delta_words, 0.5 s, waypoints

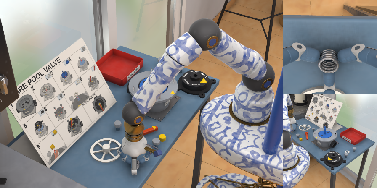R -25 1188 1017, 0 100 0, -87 0 -49, 28, tips 0 -24 132, 19 10 133, -18 9 132. Base. Camera 1195, 0 64 76, 100 0 0

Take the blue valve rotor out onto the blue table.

R right 0 open 11t500496500i505503500m494504500 B500500500
